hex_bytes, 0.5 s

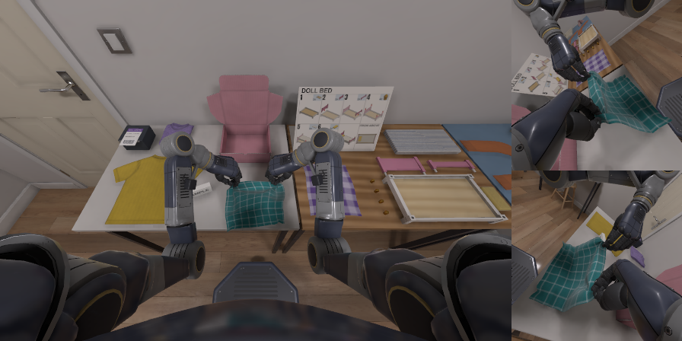R 80 562 325, 0 100 0, -100 0 7, 0, tips 12 50 120, 18 55 125, 3 57 125, -13 52 122, -28 53 109. L -93 560 317, 0 100 0, -99 0 -14, 0, tips 15 -50 120, 21 -61 126, 4 -55 124, -12 -52 122, -27 -54 109. Base. Head 0 56. Camera 1486, 0 83 56, 100 0 0

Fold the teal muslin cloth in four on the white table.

97E7D964C81980387FFFF80080080080080080080080080080080080080080080095581E6407E380582AFFF800800800800800800800800800800800800800800800800800800800800
